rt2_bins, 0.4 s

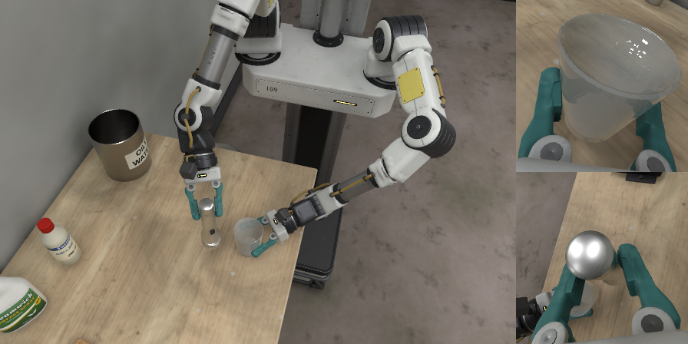R 577 -144 241, 63 31 -71, 44 -90 0, 29. L 508 -73 37, 60 -76 -25, -79 -62 0, 68. Camera 974 65 919, -60 -16 -78, -27 96 1

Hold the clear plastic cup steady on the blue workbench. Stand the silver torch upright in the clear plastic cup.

0 83 168 127 129 125 153 185 128 128 128 128 128 128 37
